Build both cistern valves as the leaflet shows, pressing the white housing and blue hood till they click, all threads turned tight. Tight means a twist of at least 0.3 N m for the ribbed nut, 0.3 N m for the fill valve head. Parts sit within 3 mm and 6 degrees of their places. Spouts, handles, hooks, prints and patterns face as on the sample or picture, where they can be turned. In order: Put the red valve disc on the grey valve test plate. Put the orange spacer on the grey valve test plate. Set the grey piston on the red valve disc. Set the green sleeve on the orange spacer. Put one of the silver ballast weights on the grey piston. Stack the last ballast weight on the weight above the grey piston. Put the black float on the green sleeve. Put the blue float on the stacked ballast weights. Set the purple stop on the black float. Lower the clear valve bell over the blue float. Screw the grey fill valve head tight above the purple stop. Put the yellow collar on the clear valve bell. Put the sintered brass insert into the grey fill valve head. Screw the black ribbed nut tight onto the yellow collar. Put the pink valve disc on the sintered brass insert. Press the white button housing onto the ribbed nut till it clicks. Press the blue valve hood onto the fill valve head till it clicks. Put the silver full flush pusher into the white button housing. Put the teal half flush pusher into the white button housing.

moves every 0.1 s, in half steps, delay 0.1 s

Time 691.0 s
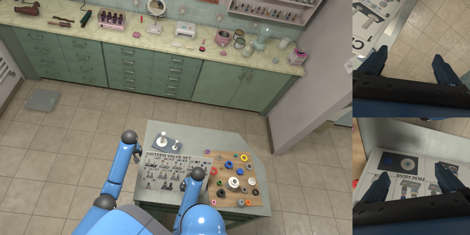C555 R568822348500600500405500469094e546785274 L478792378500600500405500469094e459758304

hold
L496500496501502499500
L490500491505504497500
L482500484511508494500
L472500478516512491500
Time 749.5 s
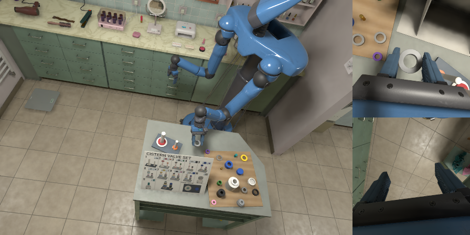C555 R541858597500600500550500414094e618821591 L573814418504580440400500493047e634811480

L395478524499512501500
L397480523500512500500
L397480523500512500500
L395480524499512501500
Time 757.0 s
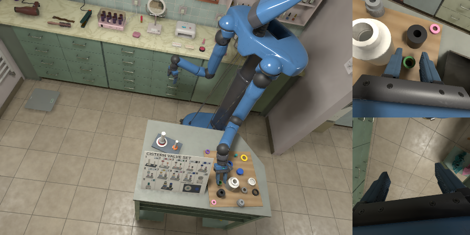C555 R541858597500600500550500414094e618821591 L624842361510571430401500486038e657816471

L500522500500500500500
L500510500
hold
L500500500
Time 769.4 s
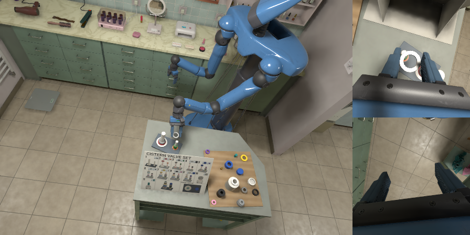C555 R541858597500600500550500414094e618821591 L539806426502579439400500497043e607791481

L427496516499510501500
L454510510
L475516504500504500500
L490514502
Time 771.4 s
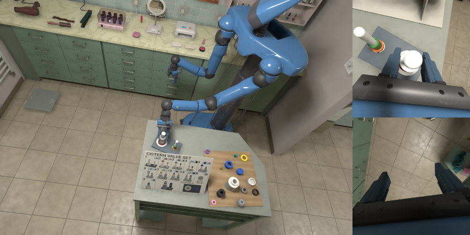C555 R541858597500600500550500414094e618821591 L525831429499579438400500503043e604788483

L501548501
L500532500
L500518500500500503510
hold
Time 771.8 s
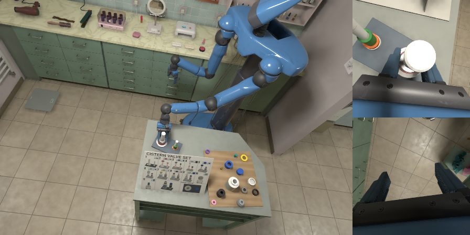C555 R541858597500600500550500414094e618821591 L525837429498579438400500503043e604789483

hold
L500502500
hold
hold
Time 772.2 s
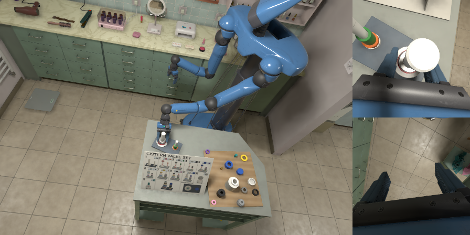C555 R541858597500600500550500414094e618821591 L525838429498579438400499503053e604789483

hold
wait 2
L500486500
L500472500
L500448500
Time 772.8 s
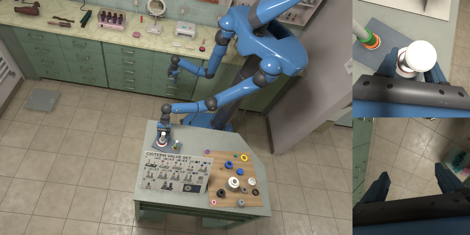C555 R541858597500600500550500414094e618821591 L525834429498579438400499503053e604789483

L500426500
L500408500
L504402501
L523412502
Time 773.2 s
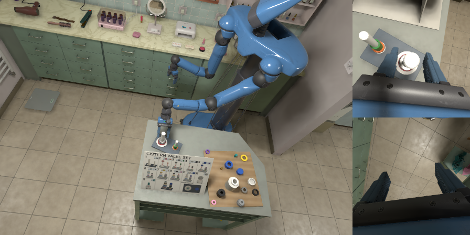C555 R541858597500600500550500414094e618821591 L526813430497579438400499503053e603787483

L543430503500498497500
L571468504500496497500
L594504506500494500500
L603524498500494500500
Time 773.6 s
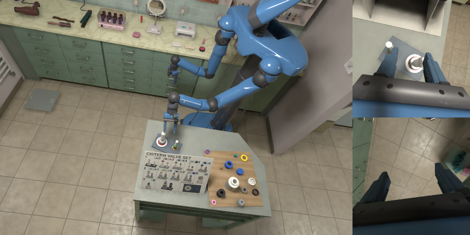C555 R541858597500600500550500414094e618821591 L539808431499579439400499501053e611795483

L601530486500494497500
L599534476500494497500
L596534470500494500500
L594532466500494500500
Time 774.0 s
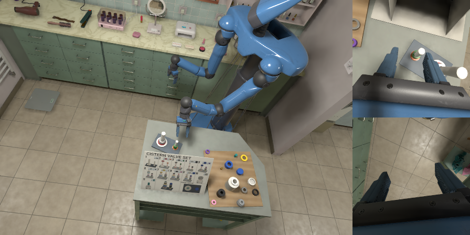C555 R541858597500600500550500414094e618821591 L564815425501579439400499497053e627808483

L593530462500494497500
L591530458500494497500
L588530455500494500500
L588530452500494500500
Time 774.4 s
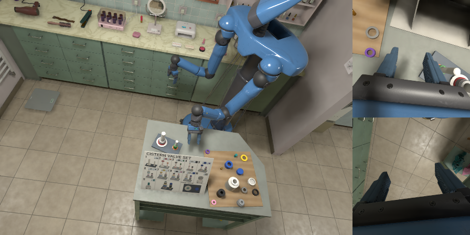C555 R541858597500600500550500414094e618821591 L584822416504579439400500493053e641814483

L588530452499494499500
L585530453499494499500
L584530451500494500500
L577530456500496500500
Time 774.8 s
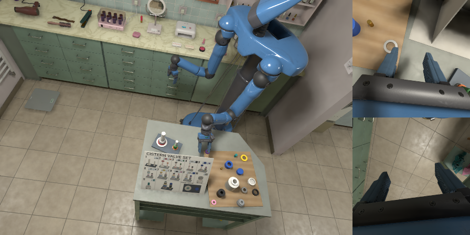C555 R541858597500600500550500414094e618821591 L602829405507579439401500488053e653818484

L569530462499496499500
L548528473
L530524484
L514516494500498500500
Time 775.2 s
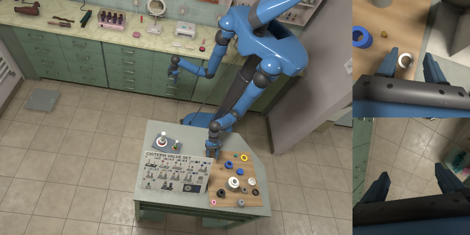C555 R541858597500600500550500414094e618821591 L612835400508579439401500487053e660820486

L504508498
L500504500
hold
hold
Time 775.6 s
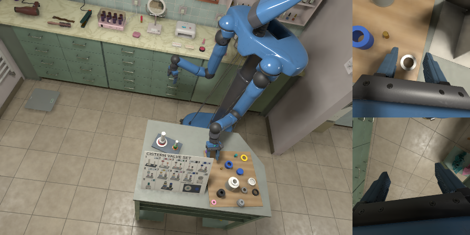C555 R541858597500600500550500414094e618821591 L612836400509579439401500486053e661820487

hold
L500510500
L500522500
L500540500
L500550503
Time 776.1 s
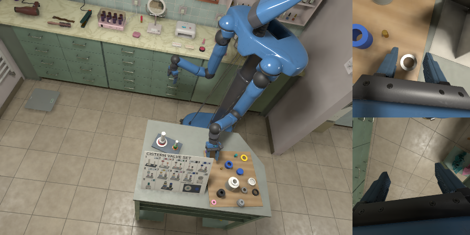C555 R541858597500600500550500414094e618821591 L612841400509579439401500486053e662820488

L500542503
L500528500
L500514500
hold
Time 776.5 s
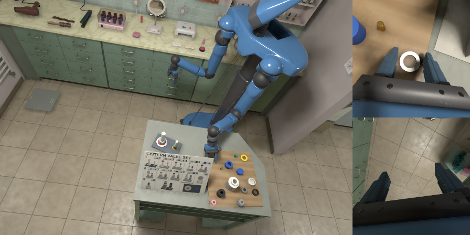C555 R541858597500600500550500414094e618821591 L612848400509579439401500486053e663820489

hold
L500498500500500500460
L500498500500500500460
L500500500500500500460
L500500500
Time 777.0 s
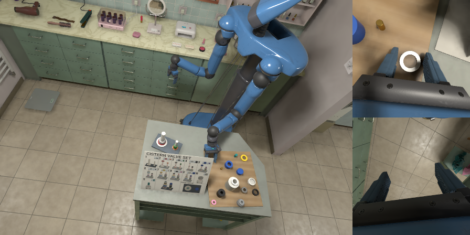C555 R541858597500600500550500414094e618821591 L612847400509579439401500486044e663820489

L500500500500500500460
L500500500500500500490
L500498500500500500490
L500488500500500500490
L496472502
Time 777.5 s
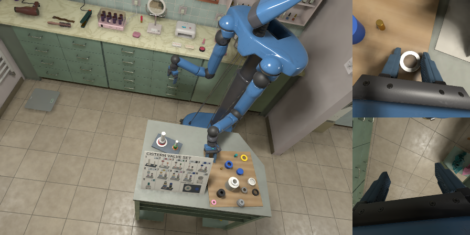C555 R541858597500600500550500414094e618821591 L612847400509579439401500486043e663820489

L478456513500502500500
L457444524
L440442535500504500500
L425448543500504500500
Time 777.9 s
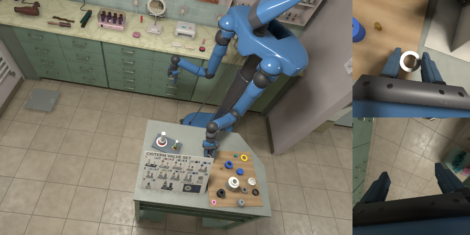C555 R541858597500600500550500414094e618821591 L601834406507579439401500489043e658819486

L418454547500504500500
L416460549500506500500
L415462547501506501500
L416460546503504500500
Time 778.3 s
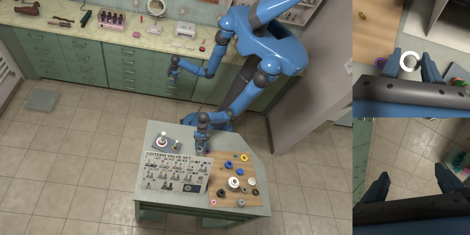C555 R541858597500600500550500414094e618821591 L582825417505579439400500492043e645816484

L415460545501506499500
L413460543500506500500
L412460542499506501500
L410460538500506500500
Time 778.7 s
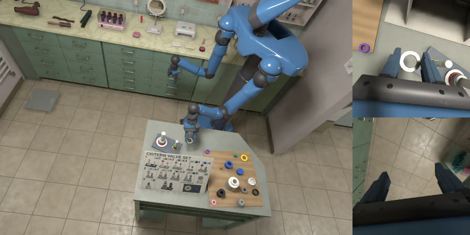C555 R541858597500600500550500414094e618821591 L563816426503579438400501497043e630810484

L410460532501506501500
L407458527501506501500
L405460517500506500500
L404464506499506501500
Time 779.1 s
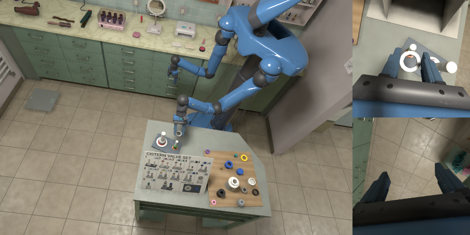C555 R541858597500600500550500414094e618821591 L542808431501579438400501500043e614798484

L408474495
L416484492501504501500
L439502494501504501500
L466518496499504501500
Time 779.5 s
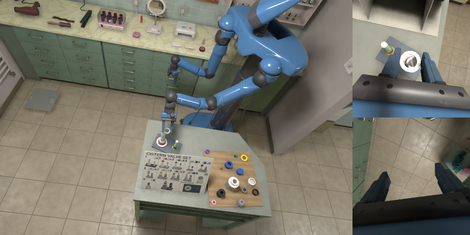C555 R541858597500600500550500414094e618821591 L526806430499579439400501503043e601785482

L486520498
L496512499
hold
hold
